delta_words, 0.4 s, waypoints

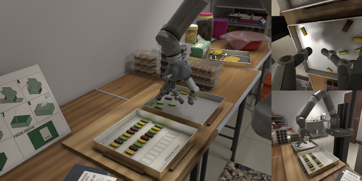R 210 514 991, 29 95 -9, -67 27 69, 26, tips 0 -26 176, 30 125 157, 0 23 178, -30 125 157. Camera 608, 0 43 90, 100 1 0

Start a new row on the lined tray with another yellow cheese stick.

R right 1 down 34 tipaway 0 open 1t500499500i500500500m500501500r500500500
